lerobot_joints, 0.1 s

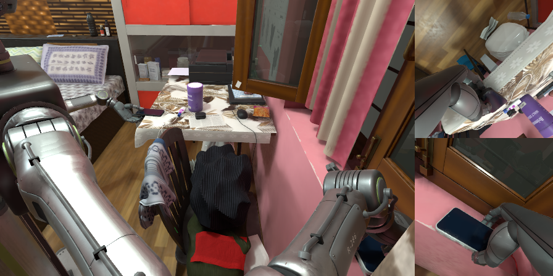R joints -3 90 96 57 -60 60, 537 -764 915, 9 0 -100, 72 -69 7, 72, tips 18 11 148, 28 101 149, 7 100 149, -12 51 67, -26 50 60. L joints 1 52 87 105 -55 104, 600 484 764, 62 -78 10, -17 0 99, 22, tips 18 -38 147, 25 -76 149, 5 -79 149, -15 -79 144, -33 -82 130. Torso joints 623. Camera 72 -736 1400, 55 63 -55, 75 -66 0
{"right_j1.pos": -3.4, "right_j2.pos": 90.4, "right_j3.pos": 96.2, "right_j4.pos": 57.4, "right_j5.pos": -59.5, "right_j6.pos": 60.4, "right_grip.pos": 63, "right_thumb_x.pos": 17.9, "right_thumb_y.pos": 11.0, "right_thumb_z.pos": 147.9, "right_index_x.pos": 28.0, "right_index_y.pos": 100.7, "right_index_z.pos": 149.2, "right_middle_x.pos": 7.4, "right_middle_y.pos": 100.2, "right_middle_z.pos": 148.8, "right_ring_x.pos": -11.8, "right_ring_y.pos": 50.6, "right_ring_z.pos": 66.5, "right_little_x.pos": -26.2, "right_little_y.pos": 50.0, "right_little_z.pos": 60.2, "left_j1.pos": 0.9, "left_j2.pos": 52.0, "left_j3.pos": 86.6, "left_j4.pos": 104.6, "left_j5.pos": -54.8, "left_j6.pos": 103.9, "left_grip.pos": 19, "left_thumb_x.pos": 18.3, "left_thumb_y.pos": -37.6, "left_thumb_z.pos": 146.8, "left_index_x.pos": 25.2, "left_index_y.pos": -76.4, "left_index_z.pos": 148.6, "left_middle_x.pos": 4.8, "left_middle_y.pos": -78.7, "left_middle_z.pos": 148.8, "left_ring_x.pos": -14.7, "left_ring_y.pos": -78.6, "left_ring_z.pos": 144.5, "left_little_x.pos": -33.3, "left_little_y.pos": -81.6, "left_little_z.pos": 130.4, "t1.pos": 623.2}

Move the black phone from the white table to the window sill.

{"right_j1.pos": -3.0, "right_j2.pos": 89.9, "right_j3.pos": 95.9, "right_j4.pos": 57.3, "right_j5.pos": -59.8, "right_j6.pos": 60.0, "right_grip.pos": 50, "right_thumb_x.pos": 21.5, "right_thumb_y.pos": 50.5, "right_thumb_z.pos": 140.8, "right_index_x.pos": 27.0, "right_index_y.pos": 80.9, "right_index_z.pos": 147.3, "right_middle_x.pos": 6.9, "right_middle_y.pos": 81.3, "right_middle_z.pos": 144.9, "right_ring_x.pos": -12.1, "right_ring_y.pos": 50.0, "right_ring_z.pos": 66.7, "right_little_x.pos": -25.7, "right_little_y.pos": 50.0, "right_little_z.pos": 60.1, "left_j1.pos": 1.1, "left_j2.pos": 51.7, "left_j3.pos": 86.7, "left_j4.pos": 104.1, "left_j5.pos": -54.8, "left_j6.pos": 104.4, "left_grip.pos": 24, "left_thumb_x.pos": 17.9, "left_thumb_y.pos": -33.1, "left_thumb_z.pos": 147.7, "left_index_x.pos": 25.2, "left_index_y.pos": -77.9, "left_index_z.pos": 149.2, "left_middle_x.pos": 4.8, "left_middle_y.pos": -78.2, "left_middle_z.pos": 148.9, "left_ring_x.pos": -14.7, "left_ring_y.pos": -78.3, "left_ring_z.pos": 144.4, "left_little_x.pos": -33.2, "left_little_y.pos": -81.4, "left_little_z.pos": 130.4, "t1.pos": 623.1}
